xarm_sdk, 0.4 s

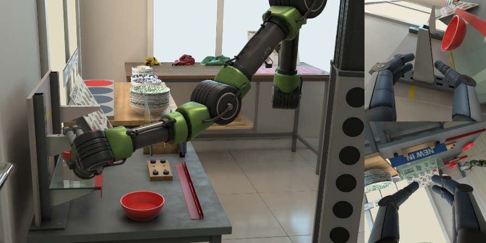R 275 -430 265, 64 55 -54, -46 83 31, 25, tips 0 -22 145, 12 21 146, -12 20 146. L 642 469 187, 62 -78 7, -6 -13 -99, 42, tips 0 28 145, 12 -30 146, -12 -33 146. Base. Camera 130 1567 591, 19 -94 -28, -98 -20 2
right.set_servo_cartesian([274.9, -429.7, 264.9, 150.3, 51.9, -175.2])
right.set_gripper_position(169)
right.move_thumb(0.0, -21.5, 145.2)
right.move_index(11.5, 21.0, 146.3)
right.move_middle(-11.5, 20.3, 146.1)
left.set_servo_cartesian([641.9, 468.5, 186.8, -86.2, -7.5, -141.8])
left.set_gripper_position(282)
left.move_thumb(0.0, 27.8, 144.8)
left.move_index(11.5, -29.6, 146.4)
left.move_middle(-11.5, -32.8, 146.1)
base.move(0.0, 0.0, 0.0)

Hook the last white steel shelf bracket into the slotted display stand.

right.set_servo_cartesian([274.6, -429.8, 265.0, 150.2, 51.9, -175.3])
right.set_gripper_position(170)
right.move_thumb(0.0, -21.7, 145.3)
right.move_index(11.5, 21.1, 146.2)
right.move_middle(-11.5, 20.4, 146.0)
left.set_servo_cartesian([637.4, 472.8, 186.3, -86.2, -7.5, -141.9])
left.set_gripper_position(244)
left.move_thumb(0.0, 24.2, 145.2)
left.move_index(11.5, -22.6, 146.8)
left.move_middle(-11.5, -26.7, 146.5)
base.move(0.2, -0.1, 0.0)
